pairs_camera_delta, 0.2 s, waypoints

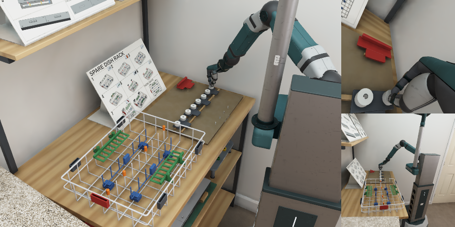R 214 -159 1830, -2 78 62, -46 -56 69, 0, tips 15 40 123, 17 53 124, 6 44 73. Base. Camera 998, 0 -81 -58

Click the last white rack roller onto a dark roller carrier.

thumb thumb_x=+2 thumb_y=+14 thumb_z=-6 index index_x=+2 index_y=-12 index_z=-5 middle middle_x=+0 middle_y=+0 middle_z=-4 | base forward=+0 left=+0 turn_left=+0.0
